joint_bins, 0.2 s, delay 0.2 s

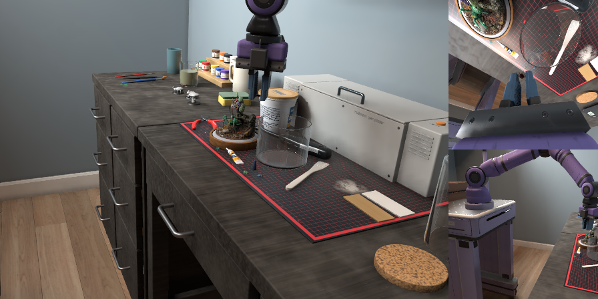R joints -21 63 -44 86 51 52 -90, 925 -136 155, -1 0 -100, 78 -63 -1, 13. Camera 482 -889 358, 41 84 -36, 90 -42 5

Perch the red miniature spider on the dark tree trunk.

125 132 133 114 121 131 118 28
